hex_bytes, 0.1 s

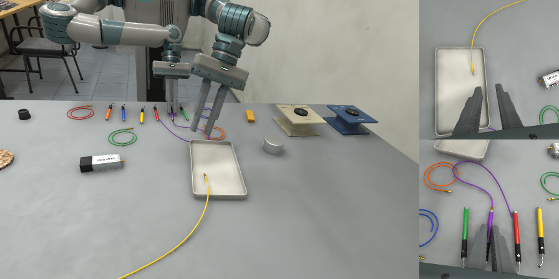R -81 409 765, 12 82 -55, -98 0 -21, 9. L 21 313 508, -20 91 -36, -95 -27 -15, 26. Camera 427, 8 56 83, 99 -13 0

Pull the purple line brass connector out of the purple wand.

82B7FF7C1800800800FF76D58397BA7827757E0BF9
